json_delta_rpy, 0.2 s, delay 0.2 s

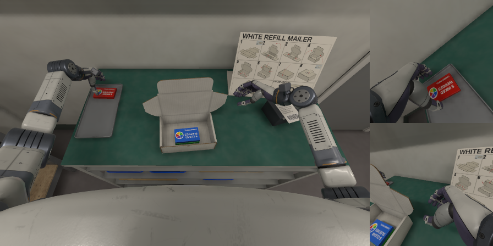R 545 -227 952, -3 71 -70, 98 14 10, 34, tips 15 23 125, 21 71 125, 4 71 125, -13 72 122, -27 74 109. L 691 435 873, 0 -1 -100, -100 2 0, 81, tips 15 2 124, 21 -95 125, 4 -95 125, -13 -96 122, -28 -96 106. Base. Head 0 60. Camera 116 0 1485, 50 0 -87, 0 -100 0

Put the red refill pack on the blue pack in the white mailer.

{"left": {"position": {"x": 0.9, "y": 0.1, "z": -23.2}, "rotation": {"roll": 0.5, "pitch": 0.0, "yaw": -0.5}}}
